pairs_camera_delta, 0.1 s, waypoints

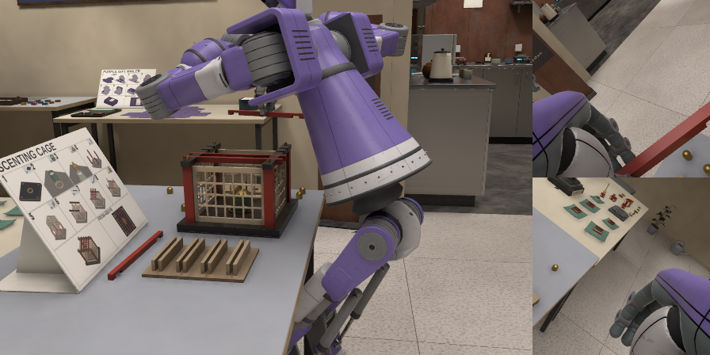R 20 -307 1807, 2 97 25, -99 -1 11, 24, tips 15 27 124, 23 66 125, 7 66 125, -10 40 66. L -3 -196 1585, 2 97 25, -58 22 -78, 8, tips 16 -35 125, 24 -58 125, 6 -57 126, -10 -41 61. Base. Camera 481, -2 -97 -25

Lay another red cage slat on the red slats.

R: position x=+0 y=+0 z=+0 rotation rx=-0.2 ry=-0.6 rz=-0.2 grip=+2 thumb thumb_x=+0 thumb_y=+0 thumb_z=+0 middle middle_x=+0 middle_y=+0 middle_z=+0 ring ring_x=+0 ring_y=+0 ring_z=-1 | L: position x=-1 y=+0 z=+0 rotation rx=+0.0 ry=-0.3 rz=+0.3 grip=-8 thumb thumb_x=+1 thumb_y=-7 thumb_z=-2 index index_x=-1 index_y=+2 index_z=+0 middle middle_x=+1 middle_y=+3 middle_z=-1 ring ring_x=+0 ring_y=+0 ring_z=+0 | base forward=-2 left=+2 turn_left=+0.7
